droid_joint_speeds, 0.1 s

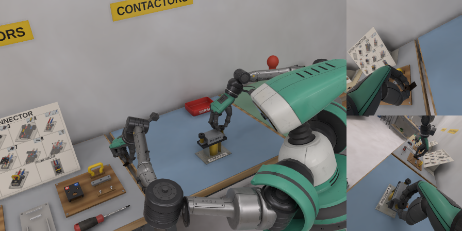R joints 150 73 -119 121 -64 58 163, 478 -182 120, 1 0 -100, 50 87 1, 23, tips 13 26 124, 24 64 125, 6 65 125, -10 43 56, -22 41 51. L joints 123 45 -95 88 77 -68 43, 674 180 122, 0 -1 -100, -100 7 0, 8, tips 14 -35 124, 24 -59 125, 6 -56 125, -10 -43 56, -22 -42 51. Torso joints 120. Base. Camera -110 856 896, 54 -67 -51, -81 -58 -9

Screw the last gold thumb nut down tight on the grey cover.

[0.00, 0.00, 0.00, 0.00, 0.00, 0.00, 0.00, 0.67, 0.004, 0.015, 0.000, 0.000, 0.000, 0.000, 0.000, 0.000, 0.000, 0.005, 0.005, 0.026, 0.000, 0.000, 0.020, 0.00, 0.00, 0.00, 0.00, 0.00, 0.00, 0.00, 1.00, 0.000, 0.000, 0.000, 0.000, 0.000, 0.000, 0.000, 0.000, 0.000, 0.000, 0.000, 0.000, 0.000, 0.000, 0.000, 0.000, 0.000, 0.000, 0.00]
